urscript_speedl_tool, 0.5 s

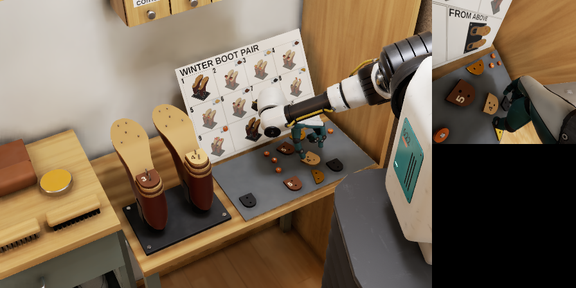R 230 1119 1172, 25 91 -32, 79 0 61, 37, tips 15 11 124, 15 82 125, 6 44 74, -10 40 66, -22 39 59. Base. Camera 1912, -3 68 73, 100 4 0

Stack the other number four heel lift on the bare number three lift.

speedl(in_tool([0.000, 0.000, 0.000, 0.00, 0.00, 0.00]), a=5)
rq_move(54)
set_thumb([0.000, -0.043, 0.000])
set_index([0.012, 0.043, 0.000])
set_middle([-0.002, 0.073, 0.099])
set_ring([0.000, 0.000, 0.000])
set_little([0.000, 0.000, 0.000])
set_base([0.000, 0.000, 0.000])
